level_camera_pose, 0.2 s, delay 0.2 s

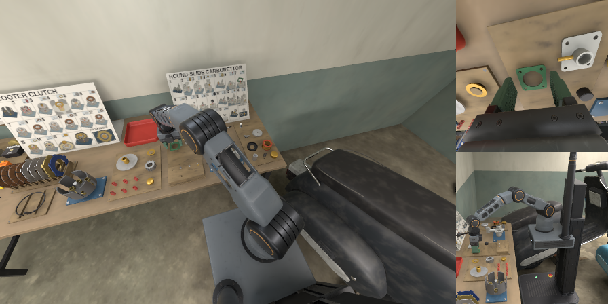R -280 619 513, 0 100 0, 96 0 27, 61. Base. Head -17 54. Camera 650, 0 80 59, 100 0 0
R430655378500600500596500527061 B500500500 E500500

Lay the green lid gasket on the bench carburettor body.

R430658378500600500596500526061
